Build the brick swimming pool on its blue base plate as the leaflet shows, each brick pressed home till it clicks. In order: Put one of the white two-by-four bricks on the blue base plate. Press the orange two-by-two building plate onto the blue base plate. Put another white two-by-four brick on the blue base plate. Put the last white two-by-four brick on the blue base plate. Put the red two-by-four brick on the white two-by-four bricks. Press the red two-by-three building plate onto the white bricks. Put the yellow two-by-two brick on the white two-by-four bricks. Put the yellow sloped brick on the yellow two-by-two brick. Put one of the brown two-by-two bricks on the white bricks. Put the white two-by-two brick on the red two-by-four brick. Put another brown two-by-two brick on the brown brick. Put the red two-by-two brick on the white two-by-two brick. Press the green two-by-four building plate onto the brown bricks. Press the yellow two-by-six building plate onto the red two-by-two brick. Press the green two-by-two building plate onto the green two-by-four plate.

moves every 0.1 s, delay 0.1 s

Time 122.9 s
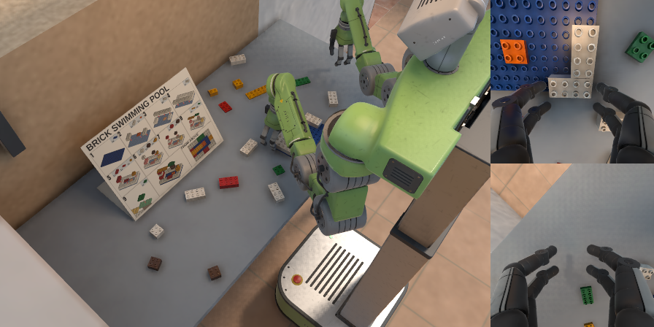C556 R595795578500600500518500402045t518469647i518530647m482531647r482469647e610755505 L530806487500600500443500418074t518544646i518453646m482457646r482543647e548749412

L501498499
L501493499
L500487499
L500482498
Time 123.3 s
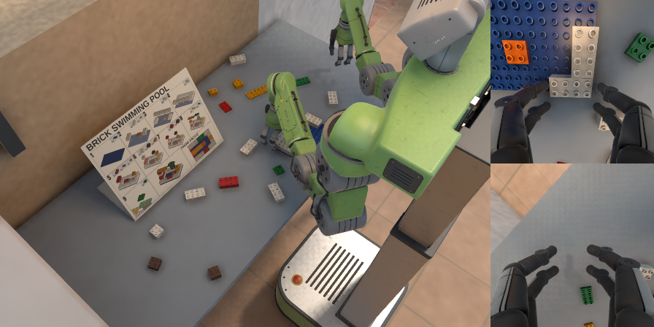C556 R595795578500600500518500402045t518469647i518530647m482531647r482469647e610755505 L530804487500600500443500418072t518544646i518456647m482457646r482543647e548748412

L497480498t500503500i500498500m500497500r500503500
L483481495m500496500
L468483491500501500500
L459488489
